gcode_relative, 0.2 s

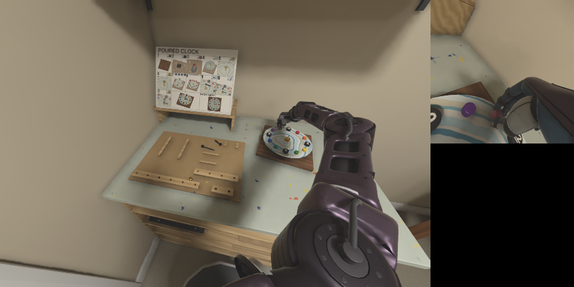R 440 -688 63, 7 -4 -100, 81 -59 8, 8, tips 12 29 104, 20 50 105, 4 50 105, -9 36 47, -18 35 43. Base. Head -34 44. Camera 118 -49 532, 60 -40 -69, -56 -83 0

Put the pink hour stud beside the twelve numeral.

G91 G1 X0.0 Y0.0 Z0.0 A0.0 B0.0 C0.0 S0.0
